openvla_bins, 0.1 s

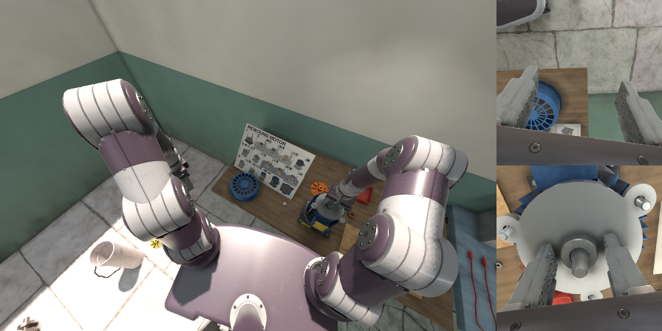R 377 178 752, 1 57 82, -84 -45 31, 50. L -274 68 704, 0 57 82, -72 -57 39, 80. Base. Camera 914, 0 -57 -82

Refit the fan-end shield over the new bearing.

128 128 128 128 128 128 136 128 128 128 128 128 128 217 128 128 128
